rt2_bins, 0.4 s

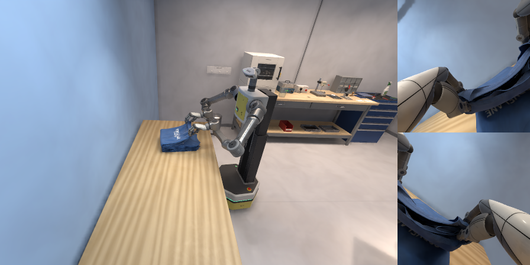R 603 -93 162, 62 0 -78, 78 0 62, 1, tips 17 44 136, 26 60 137, 7 61 137, -11 53 132. L 604 113 159, 62 0 -78, -78 0 -62, 4, tips 16 -36 135, 27 -55 136, 7 -57 136, -11 -53 132. Base. Camera 855 1444 963, -20 -84 -50, -98 20 7

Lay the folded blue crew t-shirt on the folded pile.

0 117 128 110 128 118 128 255 128 128 128 128 128 128 128 128 128 128 128 128 118 128 111 127 118 129 255 128 128 128 128 128 128 128 128 128 128 128 128 128 128 128
